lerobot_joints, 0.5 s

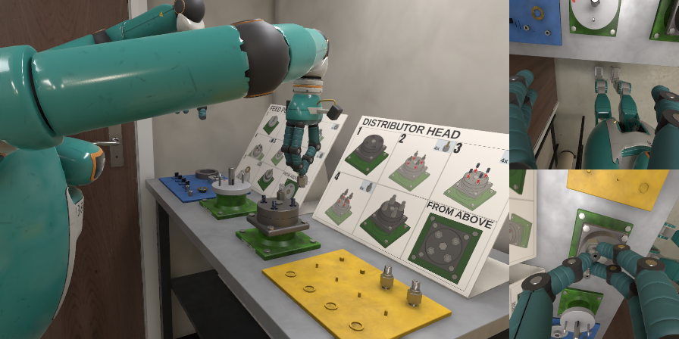R joints 106 38 -76 60 101 -98 -152, 569 -106 180, -3 -1 -100, -96 -29 3, 0, tips 0 -10 145, 12 11 148, -12 2 144. L joints 109 64 -67 99 -68 104 -27, 432 173 274, 0 0 -100, 0 -100 0, 126, tips 0 75 145, 12 -74 147, -12 -74 147. Torso joints 478. Base. Camera 109 -726 355, 48 85 -23, 87 -49 2
{"right_j1.pos": 105.9, "right_j2.pos": 38.1, "right_j3.pos": -75.6, "right_j4.pos": 60.0, "right_j5.pos": 100.7, "right_j6.pos": -97.6, "right_j7.pos": -152.0, "right_grip.pos": 0, "right_thumb_x.pos": 0.0, "right_thumb_y.pos": -9.7, "right_thumb_z.pos": 145.0, "right_index_x.pos": 11.5, "right_index_y.pos": 10.6, "right_index_z.pos": 147.6, "right_middle_x.pos": -11.5, "right_middle_y.pos": 1.9, "right_middle_z.pos": 144.2, "left_j1.pos": 109.2, "left_j2.pos": 64.0, "left_j3.pos": -66.7, "left_j4.pos": 99.2, "left_j5.pos": -68.2, "left_j6.pos": 104.0, "left_j7.pos": -26.7, "left_grip.pos": 100, "left_thumb_x.pos": 0.0, "left_thumb_y.pos": 75.1, "left_thumb_z.pos": 145.4, "left_index_x.pos": 11.5, "left_index_y.pos": -74.1, "left_index_z.pos": 146.5, "left_middle_x.pos": -11.5, "left_middle_y.pos": -74.1, "left_middle_z.pos": 146.5, "t1.pos": 477.7, "forward.pos": 0.0, "left.pos": 0.0, "turn_left.pos": 0.0}

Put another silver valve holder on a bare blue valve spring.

{"right_j1.pos": 105.7, "right_j2.pos": 35.6, "right_j3.pos": -75.4, "right_j4.pos": 59.6, "right_j5.pos": 100.1, "right_j6.pos": -97.3, "right_j7.pos": -159.1, "right_grip.pos": 0, "right_thumb_x.pos": 0.0, "right_thumb_y.pos": -3.5, "right_thumb_z.pos": 142.3, "right_index_x.pos": 11.5, "right_index_y.pos": -0.3, "right_index_z.pos": 143.4, "right_middle_x.pos": -11.5, "right_middle_y.pos": 1.8, "right_middle_z.pos": 144.0, "left_j1.pos": 109.1, "left_j2.pos": 64.0, "left_j3.pos": -66.7, "left_j4.pos": 99.2, "left_j5.pos": -68.3, "left_j6.pos": 103.9, "left_j7.pos": -26.8, "left_grip.pos": 100, "left_thumb_x.pos": 0.0, "left_thumb_y.pos": 75.1, "left_thumb_z.pos": 145.4, "left_index_x.pos": 11.5, "left_index_y.pos": -74.1, "left_index_z.pos": 146.5, "left_middle_x.pos": -11.5, "left_middle_y.pos": -74.1, "left_middle_z.pos": 146.5, "t1.pos": 478.2, "forward.pos": 0.0, "left.pos": 0.0, "turn_left.pos": 0.0}
